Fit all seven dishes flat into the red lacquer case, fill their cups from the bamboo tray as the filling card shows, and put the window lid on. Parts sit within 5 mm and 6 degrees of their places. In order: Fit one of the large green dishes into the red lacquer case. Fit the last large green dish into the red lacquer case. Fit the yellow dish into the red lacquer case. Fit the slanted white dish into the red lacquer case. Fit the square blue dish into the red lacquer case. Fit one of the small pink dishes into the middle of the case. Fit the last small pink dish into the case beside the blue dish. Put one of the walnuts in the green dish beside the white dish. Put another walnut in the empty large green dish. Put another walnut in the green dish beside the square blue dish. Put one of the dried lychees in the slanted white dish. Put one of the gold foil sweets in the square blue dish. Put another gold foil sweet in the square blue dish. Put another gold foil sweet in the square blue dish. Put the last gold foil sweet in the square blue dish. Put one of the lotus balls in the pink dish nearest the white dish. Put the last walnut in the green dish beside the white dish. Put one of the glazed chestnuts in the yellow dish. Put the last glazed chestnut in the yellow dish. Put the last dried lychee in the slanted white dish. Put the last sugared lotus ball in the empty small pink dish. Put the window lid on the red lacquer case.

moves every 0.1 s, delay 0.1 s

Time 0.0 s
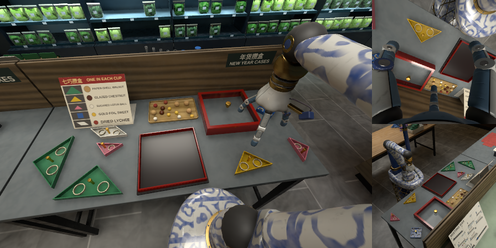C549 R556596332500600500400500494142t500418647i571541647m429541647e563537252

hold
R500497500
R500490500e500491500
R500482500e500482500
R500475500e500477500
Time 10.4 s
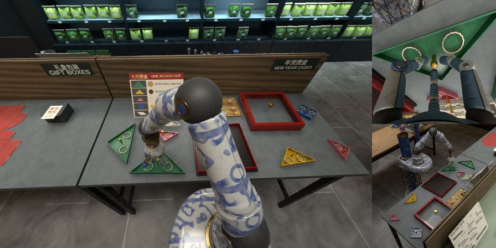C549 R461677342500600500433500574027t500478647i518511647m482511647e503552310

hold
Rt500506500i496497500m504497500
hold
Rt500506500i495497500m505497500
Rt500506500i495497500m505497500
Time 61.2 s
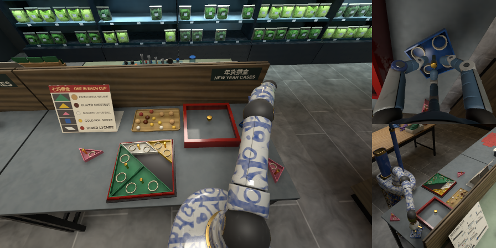C549 R597677407500600500597500475023t500481647i517510646m483510646e557592340

Rt500508496i490494495m511494495
Rt500500501i498498500m503498500
Rt500502499i497498499m503498499
Rt500507497i491495496m508495496
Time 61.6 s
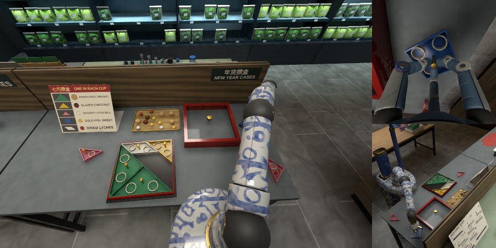C549 R597677407500600500597500475012t500485646i512507646m489507646e557591340

Rt500514492i484491489m515491489
R500496500t500514493i483490489m516491489
R500487500t500514493m516491489
R500475500i483490489
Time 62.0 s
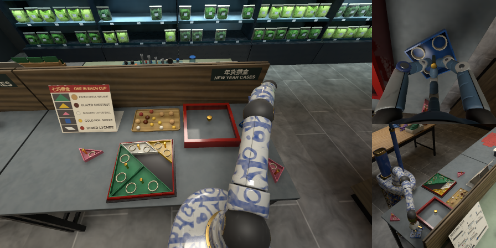C549 R597676406500600500597500475008t500487645i511506645m490506644e556591339

R500463500m516491489
R492459495
R478464489500500500500
R462474482
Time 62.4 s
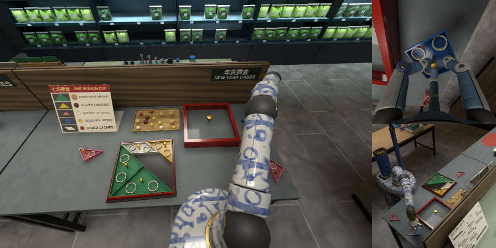C549 R595662405500600500597500475008t500487645i511507645m490506644e552580336

R450487476500499500500
R444496472
R441499471
R441500471
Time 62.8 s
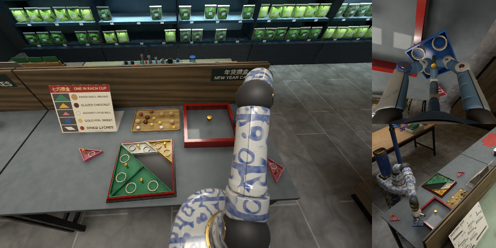C549 R575657396500600501597500476008t500487645i511507645m490506644e537562327

R440500471499499500500
R442500471
R442500472
R441500472
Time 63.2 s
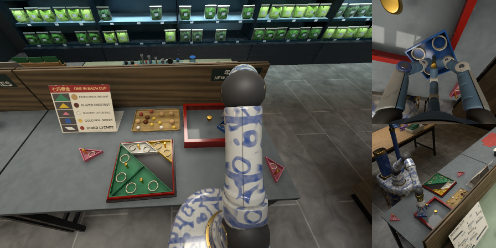C549 R551657384501600501597500477008t500487645i511507645m490506644e524551317

R441500471499499501500
R441500471
R441500472
R445500473
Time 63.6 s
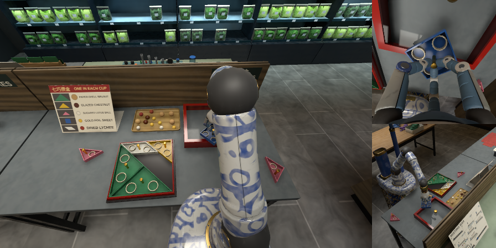C549 R526657372500600501597500478008t500487645i511507645m490506644e515545306

R449500475499499500500
R458500479
R469500485
R483500492
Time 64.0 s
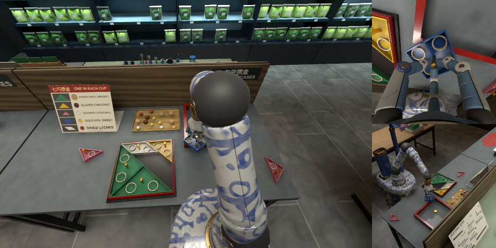C549 R507658362501600500598499478008t500487645i511507645m490506644e510543299

R493500497t500514492i483489488m516491490
hold
R500499500
hold
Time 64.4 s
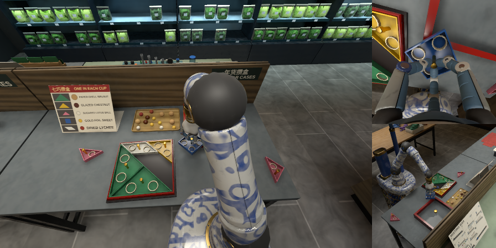C549 R504658361500600500598500478008t500487645i511506645m490506644e509543298

hold
hold
B500497500
B501491501
B501487501
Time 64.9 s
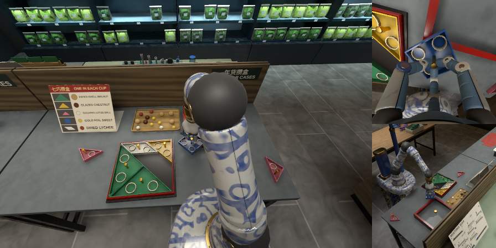C549 R504658361500600500598500478008t500487645i511506645m490506644e509543299

B501490501
hold
hold
hold
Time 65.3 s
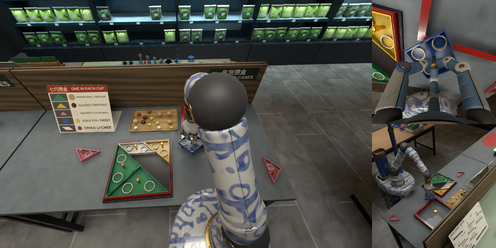C549 R504658361500600500598500478008t500487645i511506645m490506644e509543298

hold
R493498496
R483498492500499500500
R469498485500498500500
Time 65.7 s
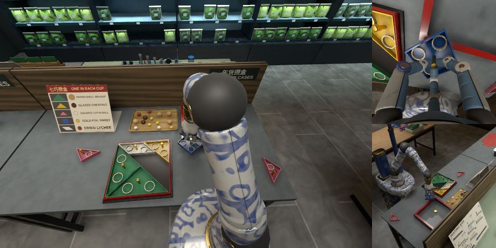C549 R500657359500600500598500479008t500487645i511506645m490506644e508542297

R458499480500498501500
R449500475500498501500
R445500472500497501500
R442500471500497501500
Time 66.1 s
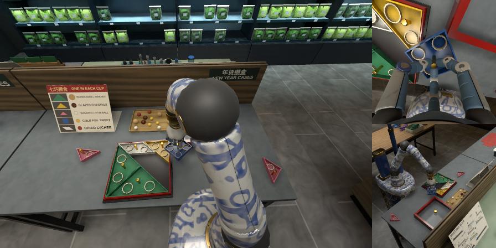C549 R481657350500600500598500482008t500487645i511506645m490506644e503542291

R442501472500497501500
R450509476500498501500
R460517480500498501500
R476521488
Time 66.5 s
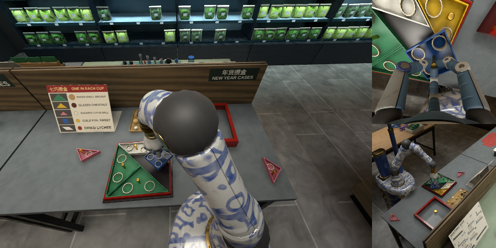C549 R460661339499600500599501486008t500487645i511506645m490506644e494545288

R490519495
R499512499
Rm515490490
hold
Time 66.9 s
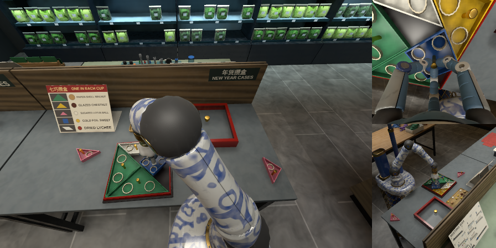C549 R457666338499600500599501486008t500487645i511506645m490506644e491547289

hold
hold
R500500500
R501502499500500501500
R501504499
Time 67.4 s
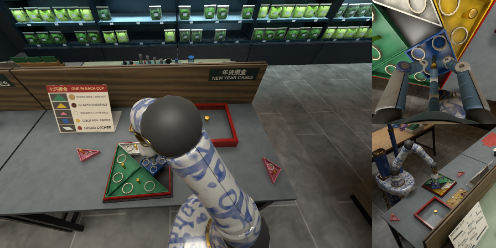C549 R457667338498600500599502486008t500487645i511506645m490506644e491547289

R501505500
R500505500
R500505500
R500505499
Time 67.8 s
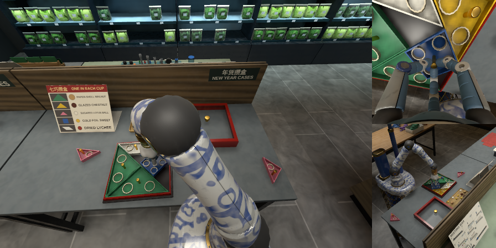C549 R458669338498600500599502486008t500487645i511506645m490506644e490548290

R500505500
R500505500
R500505500
R501504500
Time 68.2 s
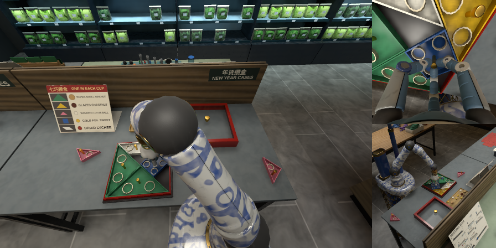C549 R457671338498600500599502486008t500487645i511506645m490506644e489549291

R501504500
R500505500
R500505500
R500503500
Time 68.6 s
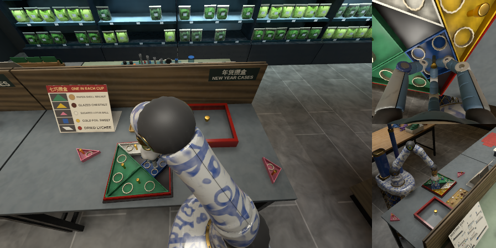C549 R457674338498600500599502486008t500487645i511506645m490506644e488550292

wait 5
Rt500507496i491494495m508495496
Rt500499500i499500500m501500500
R500499500i501500500m499500500
R500497500t500499500i501501500m499501500
R501490500t500499500i501501500m498501500
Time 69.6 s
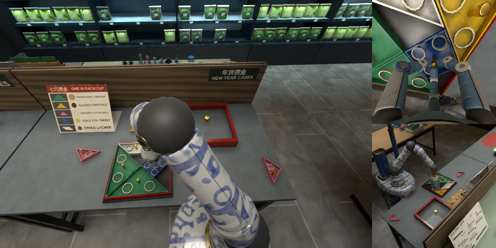C549 R457674338498600500599502486012t500485646i512507645m488507645e488550292

R504482500500499500500t500498499i502501499m498501499
R518476499500495500500t500497500i503502500m497502500
R534476498500490500500t500496501i504502501m496503501
R550484497500485500500t500496501i504502501m496503501
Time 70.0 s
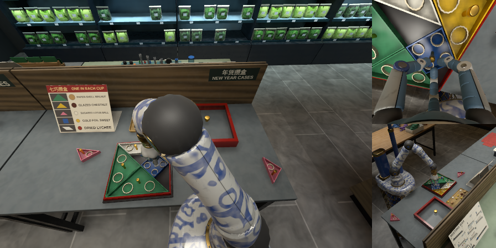C549 R462666338498600501600503491017t500482645i514509645m486508645e496544289

R561493496500482499500t500497501i503502501m496502501
R565499496499481499500i503501501m497501501
R567499495499480499500
R567499495500480499500t500499500
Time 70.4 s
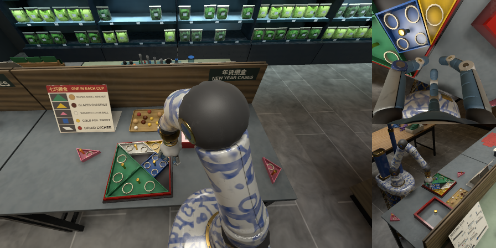C549 R487663336497600500599503516025t500479646i518510646m482510646e511538287

R567499496500480498500
R568500496500480498500
R568500496500481498500
R568499495500481499500
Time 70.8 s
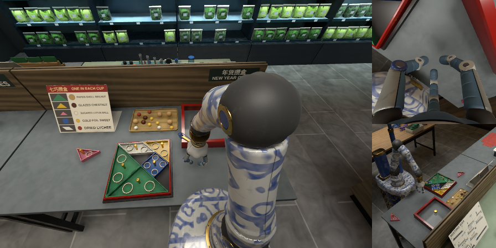C549 R515663334498600500590502544027t500478646i519510646m481510646e523535285

R567499495499480499500
R567500496500480498500
R567500496500480498500
R568500495500481498500
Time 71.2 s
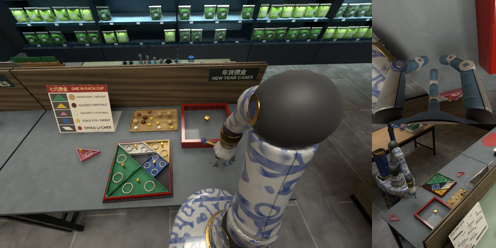C549 R542663332498600500574501567027t500478646i519510646m481510646e532534286

R569499495500480498500
R569499496500480498500
R568500496500480499500
R568500496500480499500
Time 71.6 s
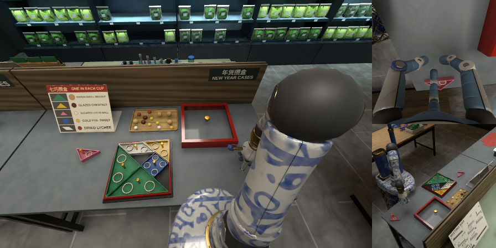C549 R570662330499600500552500585027t500478646i519510647m481510646e541536290

R567500496500481498500
R563503496500482498500
R554507497500484499500
R536513498500490499500
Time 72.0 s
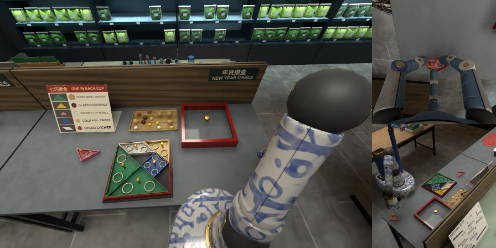C549 R596663328499600500528500596027t500478646i519510647m481510646e554541296

R519516499500495499500
R506511500
hold
R500501500
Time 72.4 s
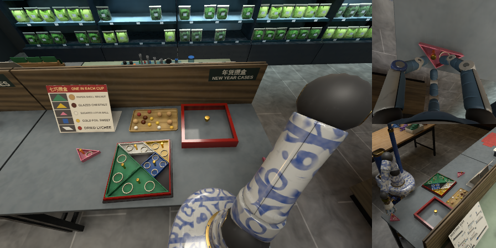C549 R603668328499600500521500598027t500478646i519510647m481510646e558544299

hold
hold
hold
R500505499
R500511499
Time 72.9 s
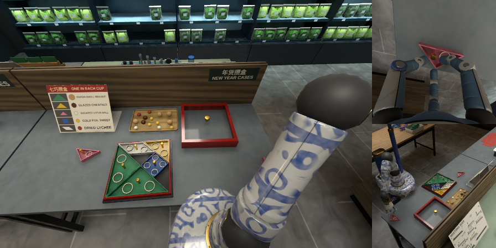C549 R603668328500600500521500598027t500478646i519510647m481510646e558544300

R500516499
R500516499
R500515499
R500512500
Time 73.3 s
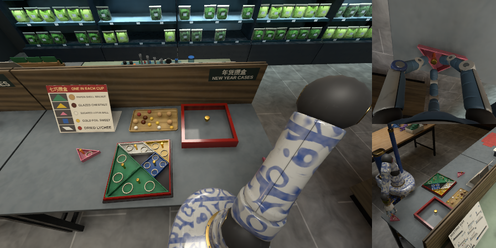C549 R603675327500600500521500598027t500478646i519510647m481510646e562547303

hold
hold
hold
hold
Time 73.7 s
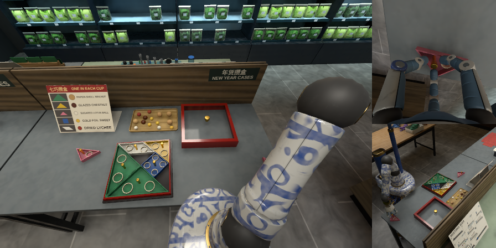C549 R603677327500600500521500598027t500478646i519510647m481510646e563548303

Rt500502500i498499500m502499500
Rt500508500i493496500m507496500
R500500500t500501499i497499499m502499499
Rt500507497i490495495m509495495
Rt500503500i497498500m503499500
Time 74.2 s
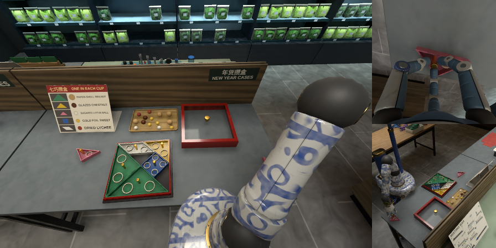C549 R603677327500600500521500598016t500483645i513508645m486508645e563548303

Rt500502502m501500502
Rt500499500i500500501m500500501
Rt500505496i491495494m509495494
Rt500511493i485491489m515491489
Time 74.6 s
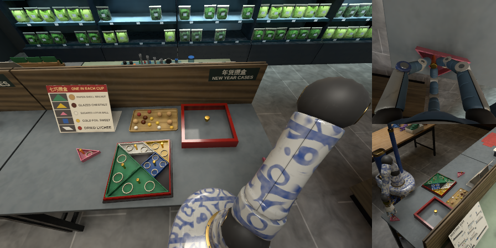C549 R603677327500600500521500598011t500485645i511506645m488507645e563548303

Rt500508496i489494493m510494493
R500498500
R500491500
R500482500t500508496i490494494m510494494
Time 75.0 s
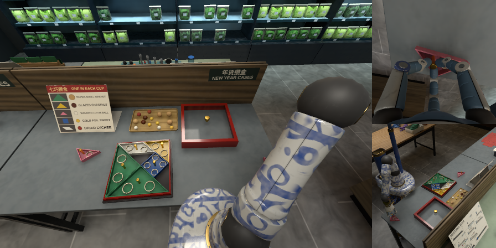C549 R603676327500600500521500598009t500486644i510506644m489506644e562547303

R500469500m511494494
R497460501500501500500
R484461505499507500500t500509495i488493492m512493492
R468468510499514500500t500511494i486492491m514492491
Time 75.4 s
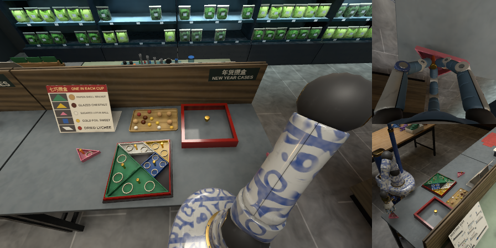C549 R601661328500600500525500597009t500486644i510506644m489506644e554541296

R451482516500521500500t500512494i485491490m515492490
R442494518500525500500
R438500520500527500500
R437500520500528501500
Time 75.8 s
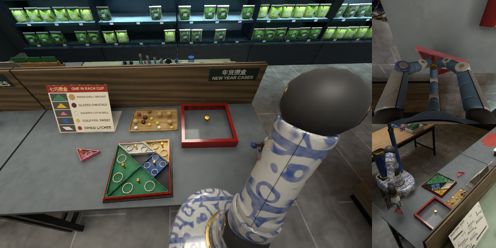C549 R579657335501600500555500584009t500486644i510506644m489506644e541537291

R436500520500528501500
R437500520500528501500
R437500520500528501500
R438500519501527501500
